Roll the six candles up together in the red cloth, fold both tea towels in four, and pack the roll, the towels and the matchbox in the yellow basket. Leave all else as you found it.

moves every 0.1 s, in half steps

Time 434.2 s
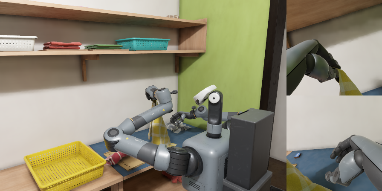C512 R556626612426562473454483587034t517521623i526572624m506572624r485572621e677602556 L516568572493566575552566446000t516462624i524449625m506450625r487453621e470597471

hold
hold
hold
L500498500
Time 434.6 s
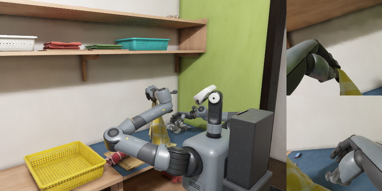C512 R556626612426562473454483587034t517521623i526572624m506572624r485572621e677602556 L516568572493566575552566446000t516462624i524449625m506450625r487453621e470597471

L500496500
hold
Re500500500 L501494498e500494500
L500494500e500492500
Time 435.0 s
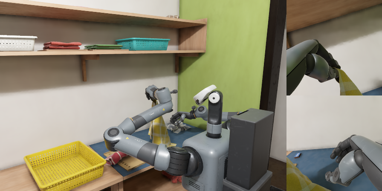C512 R556626612426562473454483587034t517521623i526572624m506572624r485572621e677603556 L516568572493566574552566446000t516462624i524449625m506450625r487453621e470596471

L500496500
hold
hold
hold
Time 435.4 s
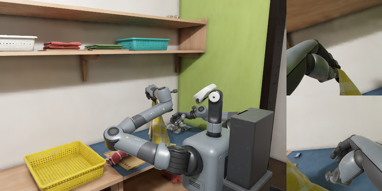C512 R556626612426562473454483587034t517521623i526572624m506572624r485572621e677602556 L516567572493566574552566446000t516462624i524449625m506450625r487453621e470596471

R501498498
hold
hold
hold
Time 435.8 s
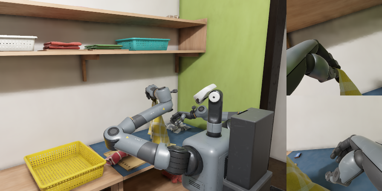C512 R556626612426562473454483587034t517521623i526572624m506572624r485572621e677602556 L516567572493566575552566446000t516462624i524449625m506450625r487453621e470596471

hold
hold
hold
hold
hold
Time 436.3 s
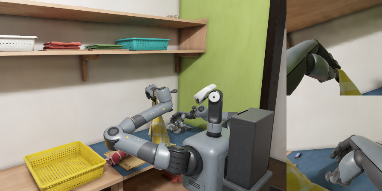C512 R556626612426562473454483587034t517521623i526572624m506572624r485572621e677602556 L516567572493566575552566446000t516462624i524449625m506450625r487453621e470596471

L498500499
L496500500 B499500498
R504500500500502500500 L491498500500498500500 B497500495
R511500501 L490498501 B496500491
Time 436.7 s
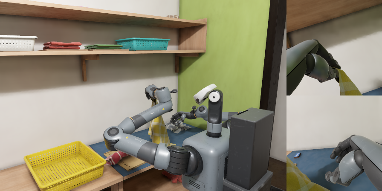C512 R557626612426562474455483588034t517521623i526572624m506572624r485572621e678602555 L515567573493566574552566446000t516462624i524449625m506450625r487453621e470596471

R515498501500502500500 L490498501 B495500488
R516500504500502500500 L482500504500498500500 B493500486
R512500502500502500500 L473500503500496500500 B491500484
R512498500500502500500 L470498500500494500500 B491500482
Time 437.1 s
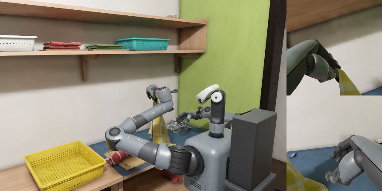C512 R568626611425562478460483590034t517521623i526572624m506572624r485572621e685604547 L518567574495567574550566445000t516462624i524449625m506450625r487453621e471596472

R512498500500502500500 L467498498500494500500 B490500480
R510500503500502500500 L462500499500494500500 B489500479
R506500501500502500500 L458500497500492500500 B488500478
R505500498 L456500496502492501500 B488500477
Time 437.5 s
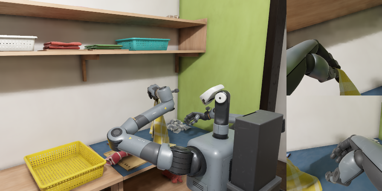C512 R582626609423562484467483593034t517521623i526572624m506572624r485572621e694605536 L520567575496567574550566444000t516462624i524449625m506450626r487453621e474598473

L454500497500492500500 B488500477
R502500501 L454498497500490500500e488498475 B489500478
L453500495500490500500 B489500479
R498500499 L454500493500492500500 B489500479
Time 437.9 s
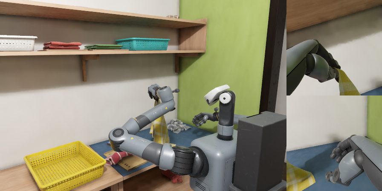C512 R596626606422562489473483595034t517521623i526572624m506572624r485572621e702605524 L520567576495566575550566444000t516462624i524449625m506450626r487453621e475598473

R496498498 L456500492500492500500 B489500480
R496498500 L460498494500492500500 B491500482
R493500501 L460500494500492500500 B492500485
R488502500500498500500 L463502493500492500500 B493500487
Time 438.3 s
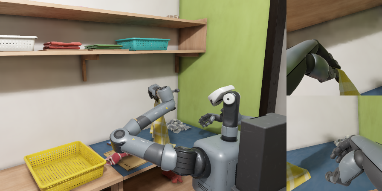C512 R605626602422562493478483596034t517521623i526572624m506572624r485572621e708604516 L520567575496566575550566444000t516462624i524449625m506450626r487453621e477599472

R487500499 L468500492500494500500 B494500490
R488498500500498500500 L475498491500496500500 B496500492
R487500502500496500500 L480500491500496500500 B498500495
R486502501 L483502493500496500500
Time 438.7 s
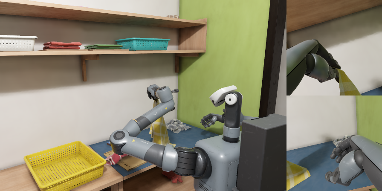C512 R608626600422562494479483596034t517521623i526572624m506572624r485572621e709603513 L518567574495566575550566445000t516462624i524449625m506450625r487453621e477600470

R486500501500498500500 L488500493500496500500
R487500499500498500500 L490500492
hold
R498500499 L496500498
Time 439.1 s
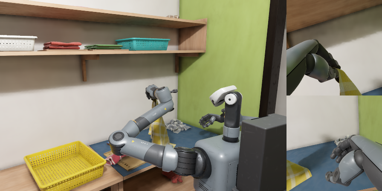C512 R606626600422562493478483596034t517521623i526572624m506572624r485572621e709602515 L516567573493566575551566446000t516462624i524449625m506450625r487453621e476600468

hold
hold
hold
hold
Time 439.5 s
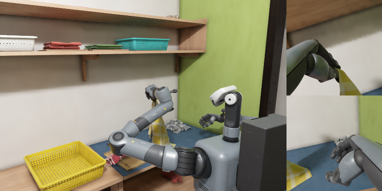C512 R605626600422562493478483596034t517521623i526572624m506572624r485572621e709602515 L515567573493566574551566446000t516462624i524449625m506450625r487453621e476600468

R500494500 L500494500
R500482500e500482500 L500482500e500482500
R500468500e500466500 L501468498e498466499
R501456498e500456500 L501456498e500456500
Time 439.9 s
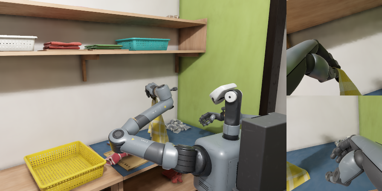C512 R605622600422562493478483596034t517521623i526572624m506572624r485572621e709598515 L516563573493566575551566446000t516462624i524449625m506450625r487453621e476596468

R501448498e500454500 L501448498e501454503
R500446500e500454500 L500446500e501452503
R500450500e500454500 L500450500e500454500
R500460500e500458500 L500460500e500460500
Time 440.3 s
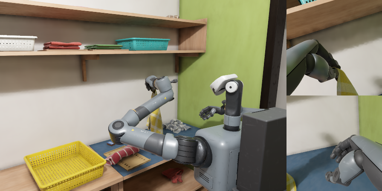C512 R605610600422562493478483596034t517521623i526572624m506572624r485572621e709588515 L516552573493566574552566446000t516462624i524449625m506450625r487453621e476586469

R500464500e500462500 L500464500e500462500
R500460500e500460500 L500460500e500460500
R500458500e500458500 L500458500e500458500
R500458500e500458500 L501458498e500458500
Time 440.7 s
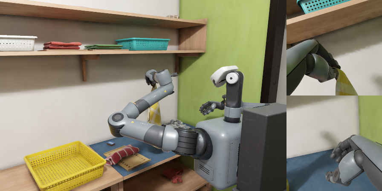C512 R605603600422562493478483596034t517521623i526572624m506572624r485572621e709579515 L516544573493566574552566446000t516462624i524449625m506450625r487453621e476577469

R500458500e500458500 L501458498e500458500
R499462497e500460500 L500462500e499460497
R499472497e500466500 L500472500e497468496
R500486500e500478500 L498486499e497482496
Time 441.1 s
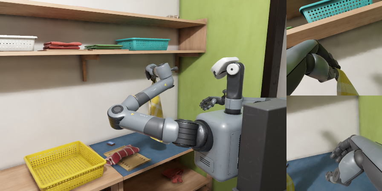C512 R605594600422562493478483596034t517521623i526572624m506572624r485572621e709570515 L516535573493566574551566446000t516462624i524449625m506450625r487453621e476568468

L498496499
hold
hold
hold
